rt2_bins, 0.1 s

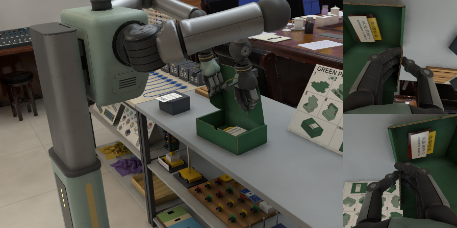R 538 -137 179, 20 0 -98, 2 100 1, 0, tips 0 -8 144, 23 -2 142, 0 7 147, -23 6 146. L 539 85 182, 20 -1 -98, -1 100 -1, 0, tips 0 9 144, 23 -5 146, 0 -6 146, -23 -8 146. Base. Camera -419 -1166 738, 47 79 -38, 84 -53 -7

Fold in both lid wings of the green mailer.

0 122 129 123 129 117 123 255 128 128 128 128 128 128 128 128 128 128 128 128 123 128 123 126 116 133 254 128 128 128 128 128 128 128 128 128 128 128 128 128 128 128
